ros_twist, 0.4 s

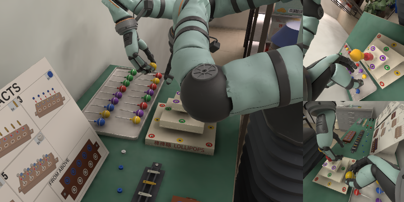R 466 -138 975, -65 -13 -75, 21 91 -34, 18, tips 13 23 104, 21 53 106, 6 54 105. L 410 -57 981, 29 27 -92, -3 96 28, 32, tips 13 -17 105, 20 -62 105, 5 -61 105. Base. Camera 403 713 1398, 6 -84 -54, -100 -8 2

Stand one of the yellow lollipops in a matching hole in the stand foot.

right_twist: {linear: {x: 0.000, y: 0.000, z: 0.000}, angular: {x: 0.00, y: 0.00, z: 0.00}}
right_gripper: {position: 0.003}
right_thumb: {thumb_x: 0.004, thumb_y: 0.000, thumb_z: 0.000}
right_index: {index_x: 0.000, index_y: 0.000, index_z: 0.000}
right_middle: {middle_x: 0.000, middle_y: 0.000, middle_z: 0.000}
left_twist: {linear: {x: 0.006, y: -0.044, z: 0.035}, angular: {x: 0.38, y: -0.23, z: -0.59}}
left_gripper: {position: 0.032}
left_thumb: {thumb_x: 0.000, thumb_y: 0.000, thumb_z: 0.000}
left_index: {index_x: 0.000, index_y: 0.000, index_z: 0.000}
left_middle: {middle_x: 0.000, middle_y: 0.000, middle_z: 0.000}
cmd_vel: {linear: {x: 0.000, y: 0.000}, angular: {z: 0.000}}
